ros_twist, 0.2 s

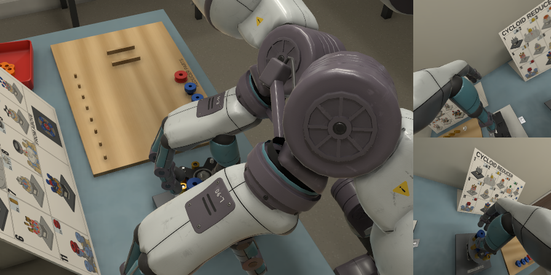R 650 61 938, 5 -3 -100, 86 -51 5, 30, tips 21 33 153, 34 84 154, 9 83 155. L 735 276 1047, 0 0 -100, -100 0 0, 119, tips 22 14 152, 30 -130 154, 6 -130 154. Camera 824 529 1538, -27 -65 -72, -93 37 1

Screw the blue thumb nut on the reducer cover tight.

right_twist: {linear: {x: 0.009, y: -0.006, z: 0.022}, angular: {x: -0.36, y: -0.60, z: 0.00}}
right_gripper: {position: 0.030}
right_thumb: {thumb_x: 0.000, thumb_y: 0.000, thumb_z: 0.000}
right_index: {index_x: 0.000, index_y: 0.000, index_z: 0.000}
right_middle: {middle_x: 0.000, middle_y: 0.000, middle_z: 0.000}
left_twist: {linear: {x: 0.000, y: 0.000, z: 0.000}, angular: {x: 0.00, y: 0.00, z: 0.00}}
left_gripper: {position: 0.119}
left_thumb: {thumb_x: 0.000, thumb_y: 0.000, thumb_z: 0.000}
left_index: {index_x: 0.000, index_y: 0.000, index_z: 0.000}
left_middle: {middle_x: 0.000, middle_y: 0.000, middle_z: 0.000}
